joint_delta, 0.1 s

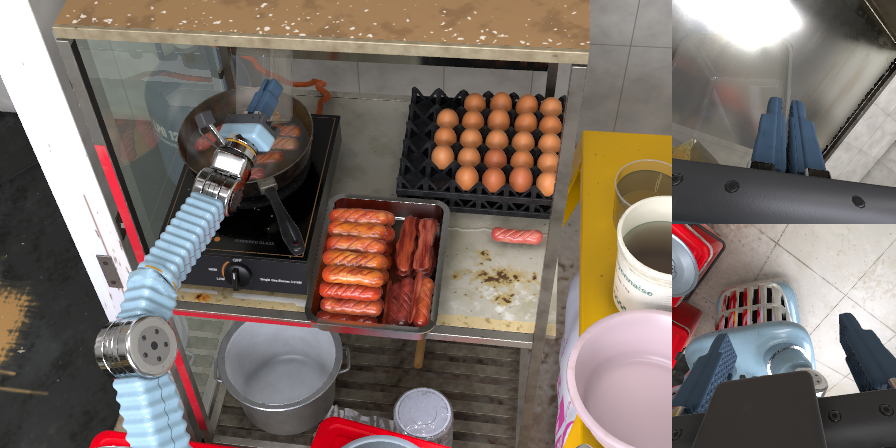R joints -64 15 -55 66 -8 109 7, 424 -202 276, 0 0 -100, 0 -100 0, 94. L joints 69 24 44 63 -40 -16 -150, 593 734 332, 84 48 24, 37 -84 40, 6. Torso joints 240. Camera -12 -466 1518, 33 56 -76, 81 -58 -7

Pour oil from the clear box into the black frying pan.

L505501504503498491505494
